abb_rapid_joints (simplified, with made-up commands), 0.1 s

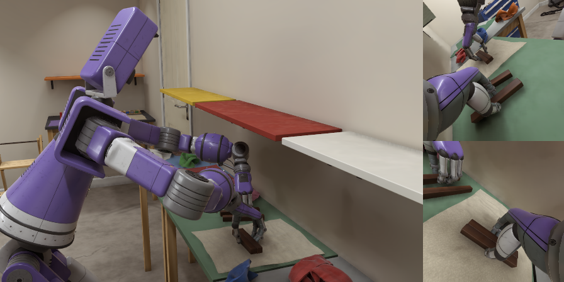R joints 90 57 -88 117 30 -62 72, 498 -179 23, 0 0 -100, 100 6 0, 33, tips 15 21 124, 21 69 125, 4 69 125, -12 68 121. L joints 94 18 -71 50 102 -76 -82, 571 51 19, 0 0 -100, 26 97 0, 14, tips 16 -31 124, 21 -60 125, 3 -59 125, -13 -57 122. Torso joints 400. Base. Camera 17 -1287 605, 31 93 -22, 95 -32 -2
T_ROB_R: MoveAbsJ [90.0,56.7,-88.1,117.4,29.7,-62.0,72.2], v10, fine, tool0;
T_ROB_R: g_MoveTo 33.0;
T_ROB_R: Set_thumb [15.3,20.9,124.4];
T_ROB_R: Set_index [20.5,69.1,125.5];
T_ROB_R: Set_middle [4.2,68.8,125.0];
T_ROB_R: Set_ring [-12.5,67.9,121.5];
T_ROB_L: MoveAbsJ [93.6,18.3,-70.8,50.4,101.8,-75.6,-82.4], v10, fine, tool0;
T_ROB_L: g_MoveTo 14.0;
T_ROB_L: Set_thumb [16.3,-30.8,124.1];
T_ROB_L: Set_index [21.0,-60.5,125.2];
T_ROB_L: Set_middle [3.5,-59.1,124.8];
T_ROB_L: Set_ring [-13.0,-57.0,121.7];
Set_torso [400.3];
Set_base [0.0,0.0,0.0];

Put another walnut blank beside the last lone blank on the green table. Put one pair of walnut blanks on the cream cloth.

T_ROB_R: MoveAbsJ [89.8,56.8,-88.1,117.5,29.4,-62.0,72.4], v10, fine, tool0;
T_ROB_R: g_MoveTo 18.0;
T_ROB_R: Set_thumb [15.9,38.9,120.4];
T_ROB_R: Set_index [20.1,59.0,123.3];
T_ROB_R: Set_middle [4.5,64.5,123.0];
T_ROB_R: Set_ring [-12.6,66.2,121.3];
T_ROB_L: MoveAbsJ [93.5,18.2,-70.7,50.2,101.6,-75.4,-82.5], v20, fine, tool0;
T_ROB_L: g_MoveTo 0.0;
T_ROB_L: Set_thumb [16.1,-46.1,119.2];
T_ROB_L: Set_index [20.6,-51.6,122.2];
T_ROB_L: Set_middle [3.7,-56.0,123.7];
T_ROB_L: Set_ring [-12.5,-54.9,120.9];
Set_base [-0.1,0.0,0.0];
